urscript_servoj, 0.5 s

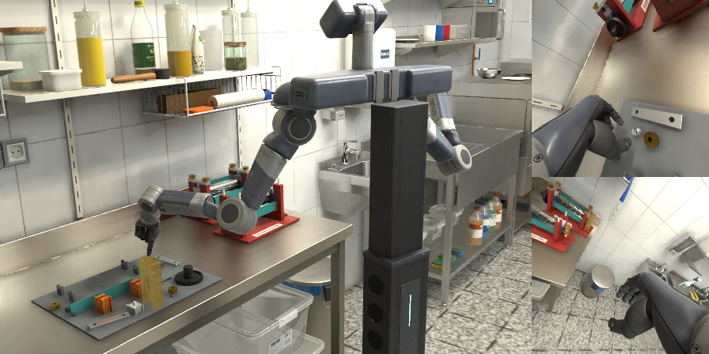R joints 100 53 -33 115 74 -114 -13, 281 -460 361, 0 0 -100, 100 0 0, 39, tips 15 20 125, 21 74 125, 4 75 126, -12 74 122, -28 76 109. L joints 71 39 -50 62 55 -60 -65, 505 500 64, 9 19 -98, -91 42 0, 14, tips 15 -26 125, 15 -67 125, 7 -43 74, -10 -40 66, -21 -39 60. Torso joints 784. Base. Camera -1162 1144 768, 80 -54 -26, -56 -83 -3
servoj([1.7470, 0.9193, -0.5729, 2.0141, 1.2957, -1.9969, -0.2248]) # right
rq_move(150) # right
set_thumb([0.015, 0.020, 0.125]) # right
set_index([0.021, 0.074, 0.125]) # right
set_middle([0.004, 0.075, 0.126]) # right
set_ring([-0.012, 0.074, 0.122]) # right
set_little([-0.028, 0.076, 0.109]) # right
servoj([1.2477, 0.6738, -0.8674, 1.0770, 0.9649, -1.0438, -1.1426]) # left
rq_move(218) # left
set_thumb([0.015, -0.026, 0.125]) # left
set_index([0.015, -0.067, 0.125]) # left
set_middle([0.007, -0.043, 0.074]) # left
set_ring([-0.010, -0.040, 0.066]) # left
set_little([-0.021, -0.039, 0.060]) # left
set_torso([0.784])
set_base([0.000, 0.000, 0.0000])

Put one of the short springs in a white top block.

set_middle([0.004, 0.074, 0.126]) # right
servoj([1.2033, 0.6582, -0.8551, 0.9624, 0.9861, -0.9645, -1.2162]) # left
rq_move(217) # left
set_middle([0.006, -0.043, 0.074]) # left
set_base([0.000, 0.000, -0.0003])
